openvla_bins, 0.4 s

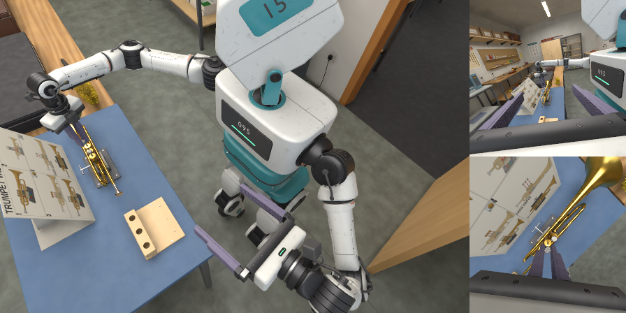R -557 -58 976, -4 56 83, 37 -76 53, 15. L -24 116 578, -74 -50 46, 68 -55 48, 128. Base. Camera 995, 4 -56 -83

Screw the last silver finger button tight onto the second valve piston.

127 137 142 128 128 128 1 128 128 128 128 128 128 255 128 128 128
